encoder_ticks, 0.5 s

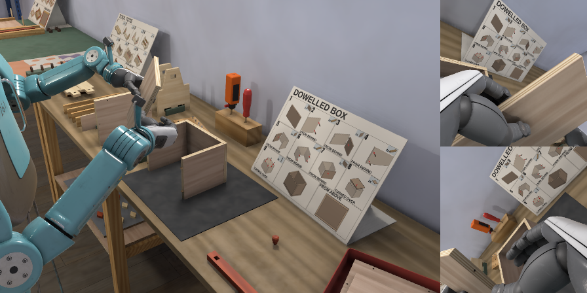R joints 12 19 -19 119 57 -54 86, 433 -19 296, 0 100 1, 87 1 -50, 39, tips 15 20 125, 21 74 126, 4 74 126. L joints 11 32 -6 113 84 -60 62, 435 133 295, -10 -99 -9, -91 6 41, 6, tips 19 -38 124, 24 -58 125, 4 -59 125. Torso joints 458. Base. Camera 238 -962 739, 32 82 -48, 93 -36 1
2183,2261,1832,3405,2698,1428,3023,39,15,20,125,21,74,126,4,74,126,2169,2417,1985,3339,3002,1370,2750,6,19,-38,124,24,-58,125,4,-59,125,458,0,0,2048

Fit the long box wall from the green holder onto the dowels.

2180,2263,1833,3404,2701,1431,3019,40,15,19,125,21,74,126,4,74,126,2134,2372,1968,3394,2899,1408,2905,0,20,-69,108,20,-37,115,5,-49,120,459,0,0,2048
